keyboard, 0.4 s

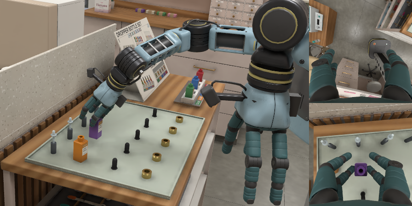R -136 500 1081, -47 86 18, 36 0 93, 38, tips 19 -27 131, 19 27 131, -19 21 132, -19 -20 132. L 175 297 510, 0 100 0, -6 0 100, 112, tips 19 66 131, 19 -66 131, -19 -66 131, -19 66 131. Base. Camera 1459, 4 38 93, 99 -10 0

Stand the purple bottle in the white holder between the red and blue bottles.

R> r7
